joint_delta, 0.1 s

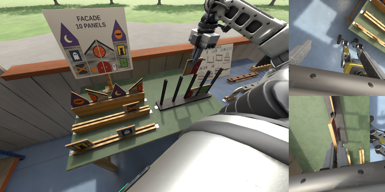R joints 100 94 -80 98 -88 110 -67, 321 -518 324, 0 0 -100, -95 32 0, 5. L joints 154 43 -127 72 -52 115 -157, 401 331 559, 0 0 -100, 0 -100 0, 110. Torso joints 478. Base. Head -37 47. Camera 104 -48 551, 55 -41 -73, -60 -80 0

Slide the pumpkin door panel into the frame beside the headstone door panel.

R488507491507499479500495 B500500500
